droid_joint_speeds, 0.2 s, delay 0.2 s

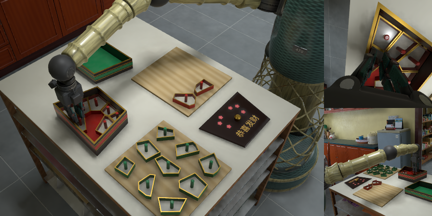R joints 107 39 51 46 -60 -80 99, 956 -556 77, -1 0 -100, -99 15 1, 18. Torso joints 568. Base. Camera 1444 212 1049, -54 -40 -74, -60 80 0

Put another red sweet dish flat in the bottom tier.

[0.35, 0.32, -0.02, 0.91, -0.22, 0.06, 0.54, 0.75, -0.001, 0.000, 0.000, 0.00]
